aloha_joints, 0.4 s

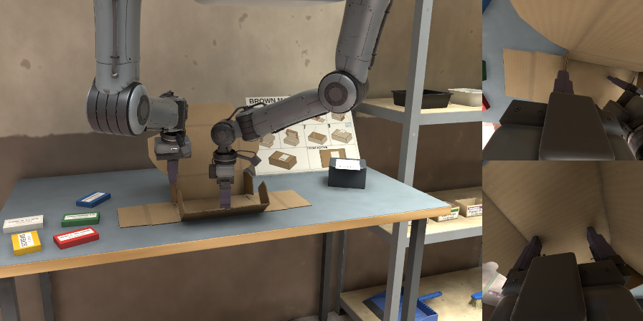R joints 10 2 -39 66 -25 -71 -12, 373 -20 15, 0 1 -100, 96 -26 0, 91. L joints -5 7 -28 92 12 -71 17, 423 122 92, 28 0 -96, 0 -100 0, 0. Torso joints 648. Base. Camera -779 305 467, 92 -30 -26, -31 -95 0
[-0.079, 0.117, -0.482, 1.612, 0.204, -1.235, 0.298, 0.00, 0.174, 0.034, -0.682, 1.156, -0.438, -1.236, -0.217, 0.97, 0.648, 0.000, 0.000, 0.000]

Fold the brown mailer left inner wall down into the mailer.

[-0.103, 0.122, -0.478, 1.582, 0.200, -1.186, 0.301, 0.00, 0.125, 0.043, -0.622, 1.316, -0.566, -1.364, -0.261, 0.98, 0.647, 0.000, 0.000, 0.000]
